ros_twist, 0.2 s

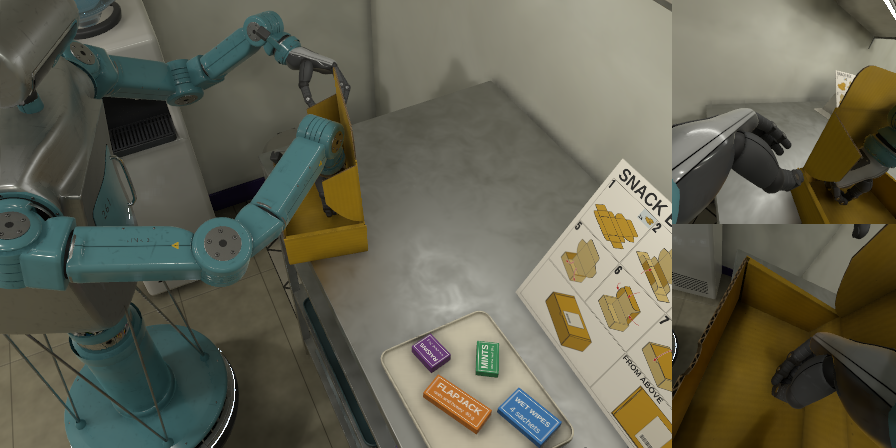R 567 3 863, -13 -32 -94, 37 86 -34, 0, tips 13 37 123, 22 46 122, 5 46 122. L 592 176 997, 2 -82 -58, -100 -2 0, 35, tips 16 -21 124, 21 -72 125, 4 -72 125. Base. Camera 546 -907 1788, 2 68 -73, 99 -12 -8

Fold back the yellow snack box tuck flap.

right_twist: {linear: {x: 0.000, y: 0.000, z: 0.000}, angular: {x: 0.07, y: -0.16, z: -0.03}}
right_gripper: {position: 0.000}
right_thumb: {thumb_x: 0.000, thumb_y: 0.000, thumb_z: 0.000}
right_index: {index_x: 0.000, index_y: 0.000, index_z: 0.000}
right_middle: {middle_x: 0.000, middle_y: 0.000, middle_z: 0.000}
left_twist: {linear: {x: 0.000, y: 0.010, z: 0.057}, angular: {x: 0.00, y: 0.00, z: 0.00}}
left_gripper: {position: 0.034}
left_thumb: {thumb_x: -0.002, thumb_y: -0.007, thumb_z: 0.000}
left_index: {index_x: -0.002, index_y: 0.014, index_z: 0.002}
left_middle: {middle_x: 0.000, middle_y: 0.012, middle_z: 0.000}
cmd_vel: {linear: {x: 0.000, y: 0.000}, angular: {z: 0.00}}
